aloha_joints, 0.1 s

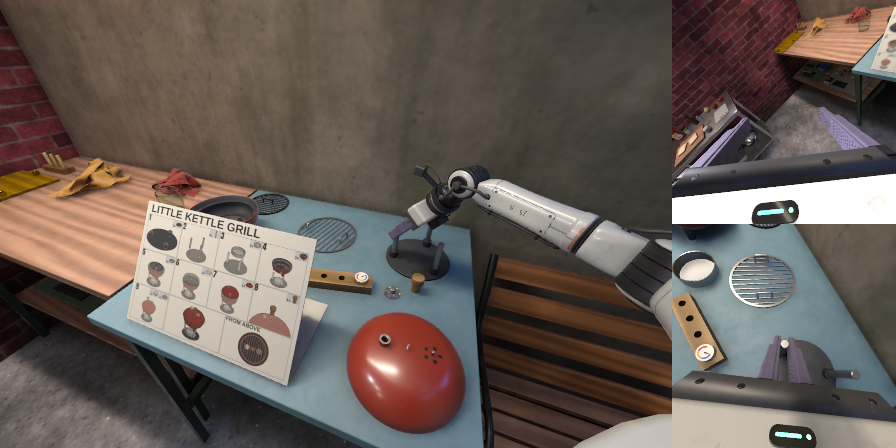R joints 51 66 -48 79 -102 57 -7, 615 -466 88, 57 13 -81, 22 -98 0, 13. L joints 155 -6 55 130 -106 -97 38, 186 528 435, 80 33 -50, 15 -92 -37, 128. Torso joints 378. Base. Head -27 34. Camera 147 -39 526, 74 -38 -56, -45 -89 0
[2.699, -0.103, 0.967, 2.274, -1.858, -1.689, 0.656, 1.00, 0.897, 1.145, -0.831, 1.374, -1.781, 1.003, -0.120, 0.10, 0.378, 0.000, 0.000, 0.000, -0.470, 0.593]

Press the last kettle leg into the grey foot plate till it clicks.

[2.689, -0.115, 0.968, 2.278, -1.856, -1.690, 0.665, 1.00, 0.873, 1.124, -0.842, 1.340, -1.781, 0.973, -0.141, 0.00, 0.377, 0.000, 0.000, 0.000, -0.469, 0.593]
